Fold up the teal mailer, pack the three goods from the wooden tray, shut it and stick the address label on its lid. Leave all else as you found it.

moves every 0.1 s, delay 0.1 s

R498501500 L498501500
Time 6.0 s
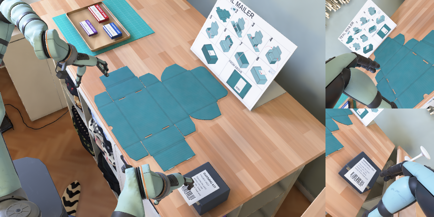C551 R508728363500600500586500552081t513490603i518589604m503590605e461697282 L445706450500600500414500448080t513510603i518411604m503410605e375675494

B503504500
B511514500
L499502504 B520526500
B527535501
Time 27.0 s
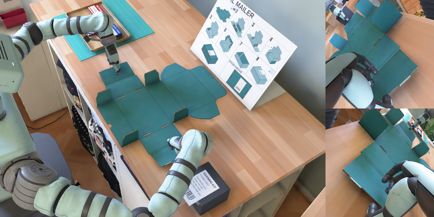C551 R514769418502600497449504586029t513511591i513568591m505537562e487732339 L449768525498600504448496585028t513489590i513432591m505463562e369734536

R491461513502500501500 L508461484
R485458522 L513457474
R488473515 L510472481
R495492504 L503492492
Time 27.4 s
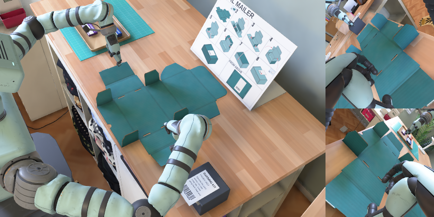C551 R510752425501600500449500586029t513511591i513568591m505537562e488725342 L453751519500600501449500586029t513489590i513432591m505463562e372728536

hold
L499501498
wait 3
R499501497 L498501498
hold
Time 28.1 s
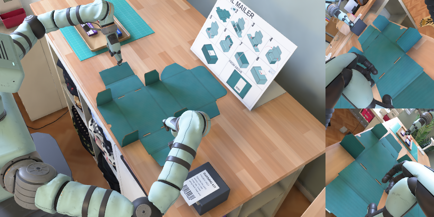C551 R509751426501600500449500586029t513511591i513568591m505537562e488724343 L454751518500600500449500586029t513489590i513432591m505463562e373726536

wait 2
Lt500501501i500499502
Lt501504507i500494508m500499510
Lt502510512i502487513m499488529
Lt500517511i503484510m498469539
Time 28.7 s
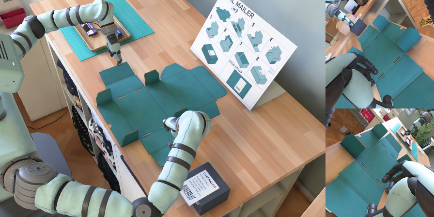C551 R509751425501600500449500586029t513511591i513568591m505537562e488724343 L454751518500600500449500586031t513491593i513430595m505464565e373726536

Lt501517506i505489505m499452530
Lt499510501m500463513
Lt499504499i502497499m500478501
Lm500490499
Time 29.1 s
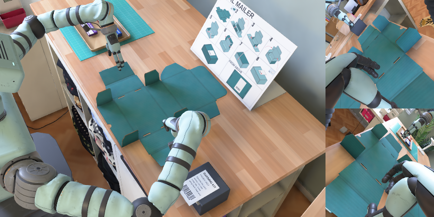C551 R509751425501600500449500586029t513511591i513568591m505537562e488724343 L454751518500600500449500586080t514509604i517413605m504421606e373726536

Lt499501500m500494500
Li500499500
hold
hold
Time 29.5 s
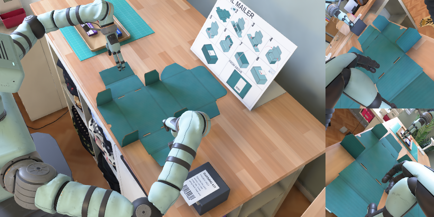C551 R509751425501600500449500586029t513511591i513568591m505537562e488724343 L454751518500600500449500586080t513511603i518410604m504410605e373726536

Rt500499502i500501503m500500502
Rt501494508i500507510m499502515
Rt502487512i502515512m499515532
Rt500482509i503516508m499542538
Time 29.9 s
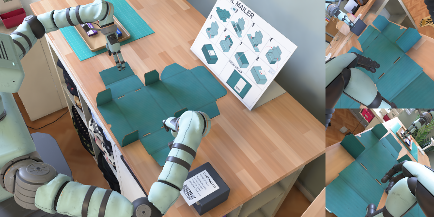C551 R509751425501600500449500586032t513509594i513571596m505536567e488724343 L454751518500600500449500586080t513510603i518411604m504410605e373726536

Rt501485505i505512503m499546527
Rt500492501i502505500m499536509
Rt499497500i502501500m500518500
hold
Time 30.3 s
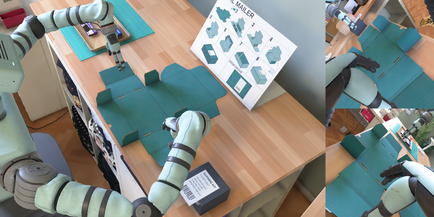C551 R509751425501600500449500586081t514490604i517589604m503582606e488724343 L454751518500600500449500586080t513510603i518411604m504410605e373726536

R499501499t499502500i501496501m500498500 L499500497t500494501i500504501m500502500
R500500504t499507501i500489501m500491500 L500498485502500496500t500489501i500510501m500507500
R502499510t500512501i500485501m500488500 L500496470505500491500t500485501i500514501m500512500
R503498513501500499500t500514500i500487500m500488500 L500494463507500488500t500487500i500512500m500512500
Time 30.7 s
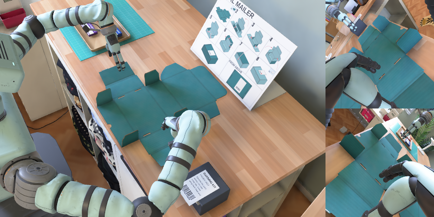C551 R510751427500600500449500586074t513495604i518581605m504582605e489724345 L454750514504600503448500586073t513502604i518419605m504415605e371727537

R504497514t500512500i500488500m500488500 L500494461507500488500t500488500i500511500m500512500
R504497513501500499500t500511500i500488500m500488500 L500495460507500488500t500488500i500511500m500512500e504506498
R504498513501500498500t500513500i500488500m500488500 L500495460507500488500t500487500i500512500m500512500
R503498514t500512500i500495500m500489500 L500494460506501488500t500495500i500511500m500512500
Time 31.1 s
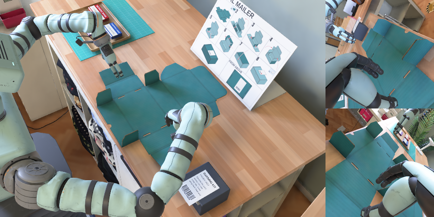C551 R511749433501600501448500586047t513508605i518567605m504569605e490723351 L455748500520597513448499586046t513489605i518432606m504429605e370729537

R503498514501500499500t500509500i500495500m500495500 L500495461506501488500t500497500i500506500m500505500
R504498514t500503500m500496500 L501495461507500488500t500497500i500503500m500505500
R503498514501500498500i500498500m500499500 L501495461507500488500t500499500i500502500m500501500
R503498513t501512497i500492498m500494499 L501497461506500489500t501487497i500510498m500506499
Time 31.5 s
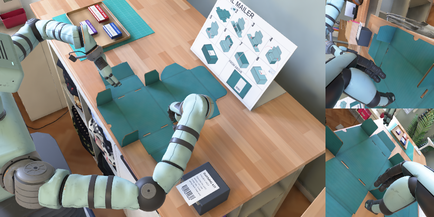C551 R514748440502600502448500586026t513520605i518559605m504559605e491723358 L456745484537590523448499586029t513482605i518442606m504439605e375729535

R503497513t500503500i500498500m500499500 L502499460506500490500t500499500i500501500m500501500
R503498513501500499500t500499500i500501500 L504501461505501491500t500501500i500497500m500501500
R503498513502500498500t499495501 L505504461504501493500e530507484
R504498513 L505506461504500494500i500498500e532508481
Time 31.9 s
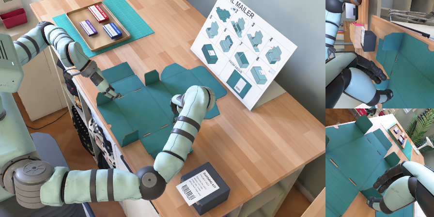C551 R516746448504600503448500585021t513523604i518556605m504557605e491722367 L458744465552580531448500586023t513478604i518444605m504442605e391731529

R503497514501501499500 L506506461503500494500
R503498514501501498500 L506506462503500494500
R503499513 L506506462503500494500
R502503512 L506506462503501494500
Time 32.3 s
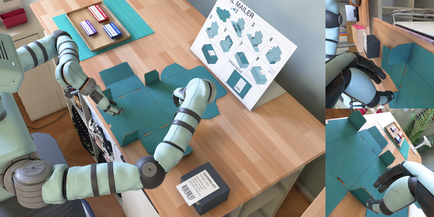C551 R518745454506600504449500586023t513521604i518557605m504557605e490720373 L461746451558574535448500585024t513479604i518442605m504442605e402733520

R502506512501500499500 L505506462504501494500
R501510508 L503510463504500494500
R500515504 L501515465504500494500
R499517501 L496523471504500493500
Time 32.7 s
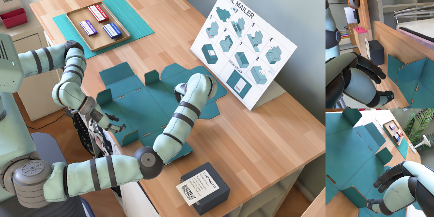C551 R519748460507600504449500586023t513521604i518557605m504557605e489722380 L464749433565565540448500586024t513479604i518442605m504442605e416737503

R499516500 L491530479504500493500
R498511500 L492522489503501495500
L496509496
R498501498
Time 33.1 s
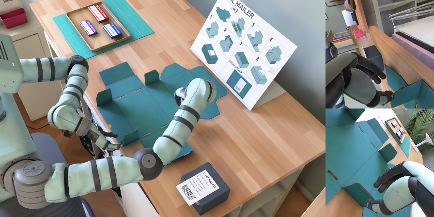C551 R519754461507600504449500586023t513521604i518557605m504557605e489724381 L462758427570557542448500586024t513479604i518442605m504442605e417744498

hold
hold
hold
hold
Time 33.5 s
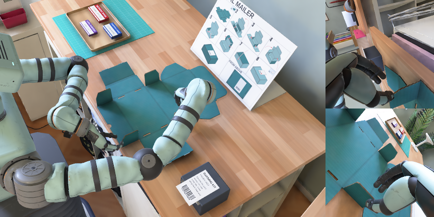C551 R519754461507600504449500586023t513521604i518557605m504557605e489724381 L462758426570557542449500586024t513479604i518442605m504442605e417744498

R498500498
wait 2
R498510500t500502500m500498500 L510510508t500499500i500501500m500502500
R497519503t500505500i500496500m500495500 L520518516t500496500i500505500m500505500
R498521503t500505500 L519518516m500505500
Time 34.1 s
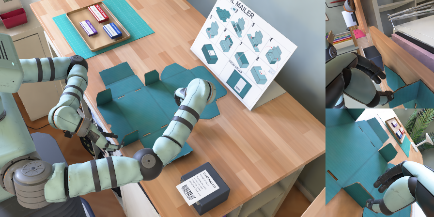C551 R519755462507600505449500586023t513521604i518557605m504557605e489725381 L464760428570557542449500586024t513479604i518443605m504442605e416745500

R499519500t500505500i500496500m500495500 L514513510t500496500i500505500m500505500
R499513498t500504500i500496500m500495500 L508508504t500496500i500505500m500505500
R498506498t500504500i500496500m500495500 L502504501i500505500m500505500
R497502498t500504500i500496500m500495500 L499502500t500497500i500505500m500505500
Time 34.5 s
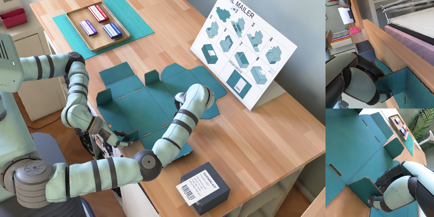C551 R519763463507600504449500586010t513528604i518552605m504550605e488729382 L471765434570557542449500586011t513474604i518450605m504450605e412745505

R497501499t500504500i500496500m500495500 Lt500496500i500505500m500505500
Rt500505500i500496500m500495500 Li500505500m500505500
Rt500505500i500496500m500496500 L500501499t500496500i500505500m500505500
Rt500500499i500495500m500500499 Lt500496500
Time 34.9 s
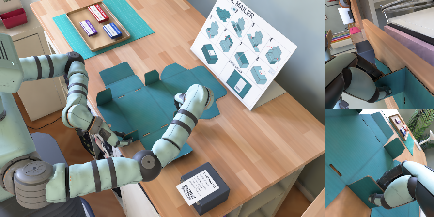C551 R519763464507600504449500586001t513532605i518547605m504545606e488729383 L471765434570557542449500586002t513470604i518455606m504455606e412745505

Rt500499499i500495500m500500499 Lt500495498i499505498m500502498
Rt501514495i499494497m500494497 Lt502482493i499512494m500506496
Rt503528488i499487492m500490495 Lt504471485i498519490m501510494
Rt505536481i498482489m501488494 Lt504469482i497520488m501511493
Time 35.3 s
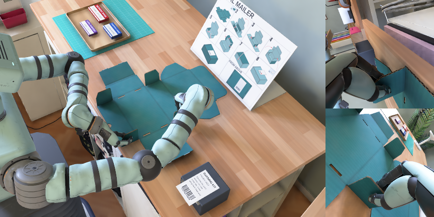C551 R519763464507600504449500586000t513532604i518543606m503544605e488729383 L471765434570557542449500586000t513469604i518458605m503457605e412745505

Rt504533481m502487493 L499502499i496520489m500512494
Lt504470483
Ri497481489
Li498521488
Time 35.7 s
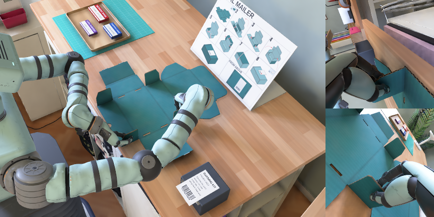C551 R519763464507600504449500586000t513534604i519544605m501544605e488729383 L471766434570557542449500586000t512467604i518458605m502457605e412745505

hold
hold
hold
R496499498501501499500 L501499500499500501500
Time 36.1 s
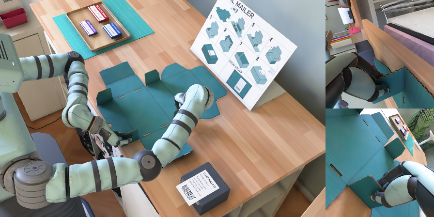C551 R519763464507600504449500586000t512535604i518544605m502544605e488729383 L471766434570557542449500586000t512468604i517459605m502458605e412745505

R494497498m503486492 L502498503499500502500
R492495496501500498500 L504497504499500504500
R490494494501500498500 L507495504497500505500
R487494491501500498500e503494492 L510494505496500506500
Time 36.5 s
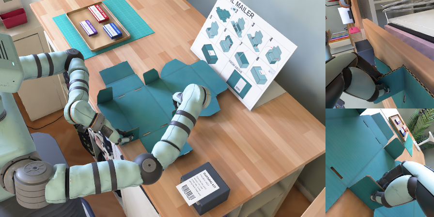C551 R517762463510599506449500586000t512535604i518544605m503544605e488729380 L472764436568562540449500586000t512468604i517459605m502458605e412743507

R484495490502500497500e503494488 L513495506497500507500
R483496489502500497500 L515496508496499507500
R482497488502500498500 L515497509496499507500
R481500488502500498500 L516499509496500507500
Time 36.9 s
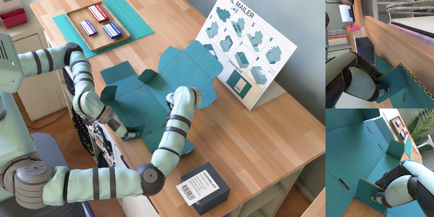C551 R512759460515598509449500586000t510535604i518544604m503544605e490729371 L477762438561571536449500586000t513468604i517459605m502458605e412737509

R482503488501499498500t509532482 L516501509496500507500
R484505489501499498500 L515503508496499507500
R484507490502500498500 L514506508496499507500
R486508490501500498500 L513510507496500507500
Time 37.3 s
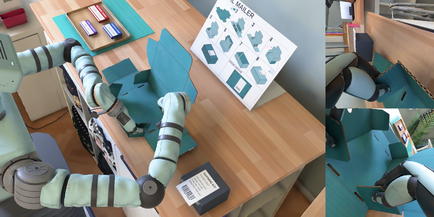C551 R505760456520597512449500586000t510534604i518544604m503544605e490730363 L482761442552580531449500586000t513468604i517459605m502458605e412733510

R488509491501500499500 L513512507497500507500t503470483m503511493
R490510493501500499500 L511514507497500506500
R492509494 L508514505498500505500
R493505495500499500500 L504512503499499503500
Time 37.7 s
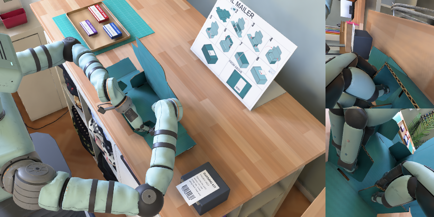C551 R501763454523596514449500586000t510534604i517543604m503544605e490733357 L486763444545586526449500586000t511467603i517459605m502458605e412732510

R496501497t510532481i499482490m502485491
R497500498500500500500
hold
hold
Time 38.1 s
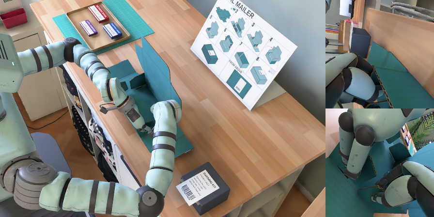C551 R500764453523596514449500586000t510534604i517543604m502544605e490733356 L487765445543587525449500586000t511468603i517459605m502458605e412732510

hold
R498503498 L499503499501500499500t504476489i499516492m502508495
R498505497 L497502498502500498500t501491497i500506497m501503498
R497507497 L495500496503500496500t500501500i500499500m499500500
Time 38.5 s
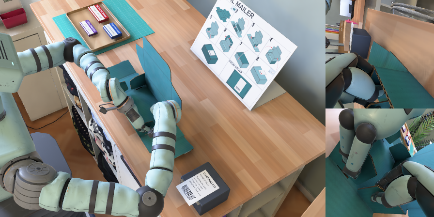C551 R500765453523596514449500586000t510534604i517544604m502544605e489734356 L487765444544586526449501586000t512468604i517458605m504457606e412733510

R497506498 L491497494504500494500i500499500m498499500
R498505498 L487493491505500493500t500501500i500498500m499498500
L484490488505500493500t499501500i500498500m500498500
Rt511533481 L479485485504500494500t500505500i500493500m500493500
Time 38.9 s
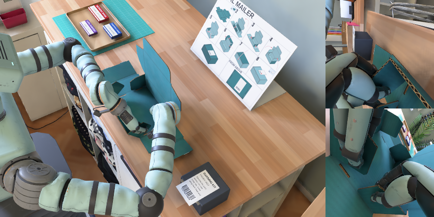C551 R499766453523596514449500586000t511534604i517543604m502543605e489735356 L482761441553579531449500586002t511470604i518456605m502455606e412732510

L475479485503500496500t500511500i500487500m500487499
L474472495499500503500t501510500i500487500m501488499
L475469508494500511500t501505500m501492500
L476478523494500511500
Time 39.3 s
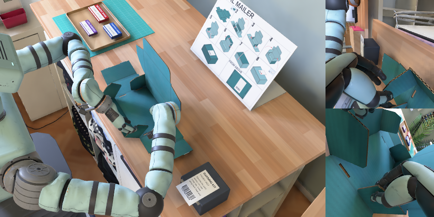C551 R499766453523596514449500586000t511534604i517544604m502543605e489735356 L472751439552580531449500586024t512480604i518444605m503443605e413726511

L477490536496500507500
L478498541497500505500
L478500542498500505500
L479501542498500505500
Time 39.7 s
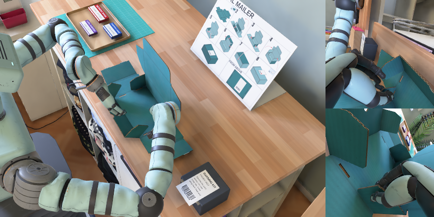C551 R499766453523596514449500586000t511534604i517543604m502543605e489735356 L460746457543587525449500586026t512480604i517441605m503441605e394720527

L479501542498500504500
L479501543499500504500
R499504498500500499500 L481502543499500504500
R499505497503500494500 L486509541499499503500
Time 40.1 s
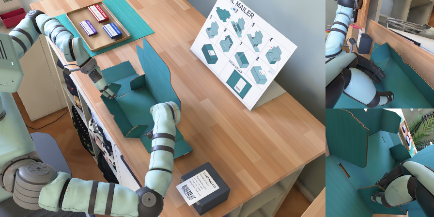C551 R499766453523596514449500586000t511534604i517543604m502543605e489735355 L452746474539589523449500586026t512480604i517441605m503441605e378719535

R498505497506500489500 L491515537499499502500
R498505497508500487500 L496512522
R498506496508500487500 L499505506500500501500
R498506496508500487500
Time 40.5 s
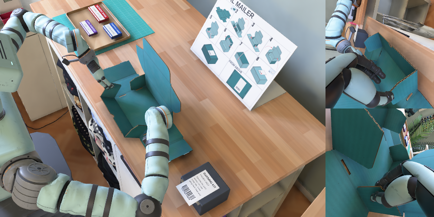C551 R499766453538589523449500586000t511534604i517543604m502543605e488737351 L448750487537590521449501586026t512480604i517441605m503441605e363720538

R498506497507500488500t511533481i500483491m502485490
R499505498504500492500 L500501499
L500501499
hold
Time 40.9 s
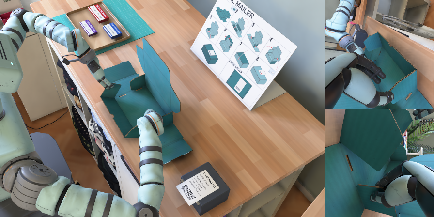C551 R499766453550581530449500586000t512534604i516543604m504544605e487740347 L449750487537591521449500586026t512480604i517441605m503441605e363720538

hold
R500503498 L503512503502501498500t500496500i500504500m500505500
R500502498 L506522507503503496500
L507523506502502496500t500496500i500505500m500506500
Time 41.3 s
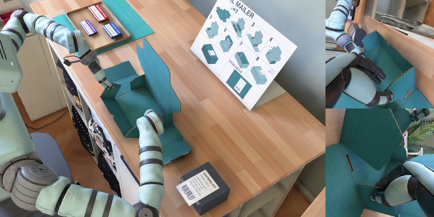C551 R499766453550581530449500586000t513534604i516543604m504544605e487740347 L450754489539589522450500587022t512478604i517443605m503444606e362721538

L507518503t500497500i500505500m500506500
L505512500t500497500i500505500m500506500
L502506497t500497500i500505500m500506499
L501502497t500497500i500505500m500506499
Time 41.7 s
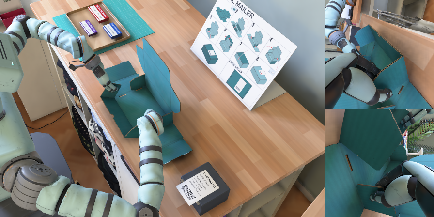C551 R499766453550581530449500586000t513534604i516544604m504543605e487740347 L453760491541588523451500587010t513474604i517450605m503452605e363727538

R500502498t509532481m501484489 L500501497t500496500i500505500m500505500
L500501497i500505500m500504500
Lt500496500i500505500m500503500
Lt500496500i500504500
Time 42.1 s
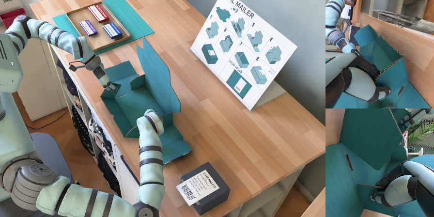C551 R499766453550581530449500586000t513534604i516543604m503543605e487740347 L453761490541588523451500587002t513471604i518455606m503457605e363728538

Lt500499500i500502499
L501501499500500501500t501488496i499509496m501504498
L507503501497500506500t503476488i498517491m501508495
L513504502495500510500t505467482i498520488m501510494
